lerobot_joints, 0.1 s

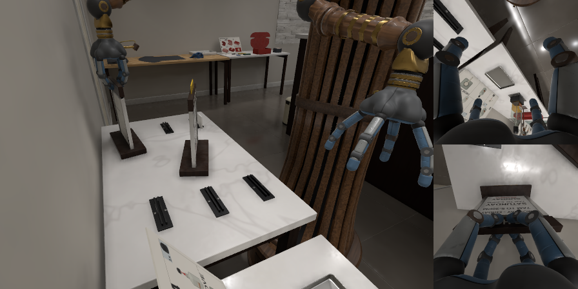R joints 81 81 -115 76 87 -63 -28, 563 -724 285, 1 1 -100, 90 44 1, 21, tips 0 -21 177, 19 -3 177, -2 20 177, -19 4 178. L joints -93 57 142 131 -18 -77 -75, 389 207 209, 25 -3 -97, -94 22 -25, 195, tips 0 110 179, 110 0 179, 0 -110 179, -110 0 179. Torso joints 666. Base. Camera 1022 234 519, -67 -58 -47, -65 76 0
{"right_j1.pos": 80.6, "right_j2.pos": 80.7, "right_j3.pos": -114.6, "right_j4.pos": 75.8, "right_j5.pos": 86.7, "right_j6.pos": -63.5, "right_j7.pos": -28.2, "right_grip.pos": 11, "right_thumb_x.pos": 0.0, "right_thumb_y.pos": -20.6, "right_thumb_z.pos": 177.4, "right_index_x.pos": 18.7, "right_index_y.pos": -3.1, "right_index_z.pos": 177.1, "right_middle_x.pos": -2.1, "right_middle_y.pos": 20.4, "right_middle_z.pos": 176.8, "right_ring_x.pos": -19.2, "right_ring_y.pos": 4.1, "right_ring_z.pos": 177.8, "left_j1.pos": -92.5, "left_j2.pos": 57.1, "left_j3.pos": 141.6, "left_j4.pos": 131.3, "left_j5.pos": -17.6, "left_j6.pos": -76.6, "left_j7.pos": -74.8, "left_grip.pos": 100, "left_thumb_x.pos": 0.0, "left_thumb_y.pos": 109.8, "left_thumb_z.pos": 178.8, "left_index_x.pos": 109.8, "left_index_y.pos": 0.0, "left_index_z.pos": 178.8, "left_middle_x.pos": 0.0, "left_middle_y.pos": -109.8, "left_middle_z.pos": 178.8, "left_ring_x.pos": -109.8, "left_ring_y.pos": 0.0, "left_ring_z.pos": 178.8, "t1.pos": 665.8, "forward.pos": 0.0, "left.pos": 0.0, "turn_left.pos": 0.0}

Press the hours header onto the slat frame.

{"right_j1.pos": 80.1, "right_j2.pos": 81.1, "right_j3.pos": -115.6, "right_j4.pos": 75.3, "right_j5.pos": 87.6, "right_j6.pos": -62.5, "right_j7.pos": -28.4, "right_grip.pos": 3, "right_thumb_x.pos": -3.0, "right_thumb_y.pos": 5.4, "right_thumb_z.pos": 160.4, "right_index_x.pos": -13.3, "right_index_y.pos": 10.9, "right_index_z.pos": 154.1, "right_middle_x.pos": 10.9, "right_middle_y.pos": -11.6, "right_middle_z.pos": 153.8, "right_ring_x.pos": 15.8, "right_ring_y.pos": -11.9, "right_ring_z.pos": 151.7, "left_j1.pos": -92.5, "left_j2.pos": 57.1, "left_j3.pos": 141.5, "left_j4.pos": 131.5, "left_j5.pos": -17.7, "left_j6.pos": -76.7, "left_j7.pos": -74.8, "left_grip.pos": 100, "left_thumb_x.pos": 0.0, "left_thumb_y.pos": 109.8, "left_thumb_z.pos": 178.8, "left_index_x.pos": 109.9, "left_index_y.pos": 0.0, "left_index_z.pos": 178.8, "left_middle_x.pos": 0.0, "left_middle_y.pos": -109.9, "left_middle_z.pos": 178.8, "left_ring_x.pos": -109.9, "left_ring_y.pos": 0.0, "left_ring_z.pos": 178.8, "t1.pos": 664.3, "forward.pos": 0.0, "left.pos": 0.0, "turn_left.pos": 0.0}
